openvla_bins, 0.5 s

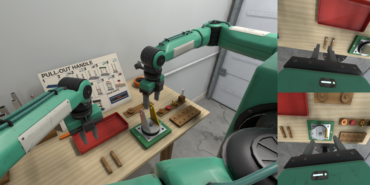R 57 42 681, 2 82 58, 64 -45 62, 66. L -175 163 552, 2 82 58, 80 -36 48, 28. Base. Camera 598, -2 -82 -58

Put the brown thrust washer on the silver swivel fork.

142 117 148 126 69 87 132 128 128 128 128 128 128 65 128 128 128
